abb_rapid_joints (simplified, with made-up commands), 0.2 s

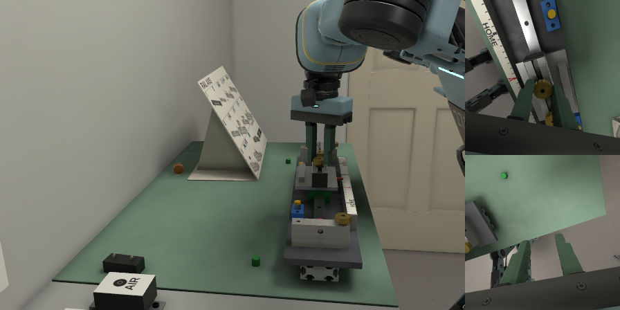R joints 119 79 -73 124 -77 108 54, 370 -380 1067, 0 0 -100, -13 -99 0, 36. L joints 140 26 -109 115 -72 74 142, 411 81 1003, 0 0 -100, 86 -50 0, 25. Torso joints 426. Base. Camera 428 964 1268, 17 -94 -28, -98 -17 -3
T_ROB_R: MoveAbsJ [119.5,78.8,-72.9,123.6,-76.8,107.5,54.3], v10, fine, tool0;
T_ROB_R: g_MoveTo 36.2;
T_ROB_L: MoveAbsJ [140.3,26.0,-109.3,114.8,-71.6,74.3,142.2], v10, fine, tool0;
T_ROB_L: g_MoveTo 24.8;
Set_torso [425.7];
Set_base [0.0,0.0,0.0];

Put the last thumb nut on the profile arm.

T_ROB_R: MoveAbsJ [119.4,78.8,-72.9,123.5,-76.8,107.5,54.2], v10, fine, tool0;
T_ROB_L: MoveAbsJ [138.9,26.1,-107.9,114.4,-72.5,75.5,131.0], v30, fine, tool0;
T_ROB_L: g_MoveTo 0.0;
Set_base [0.0,-0.1,0.0];
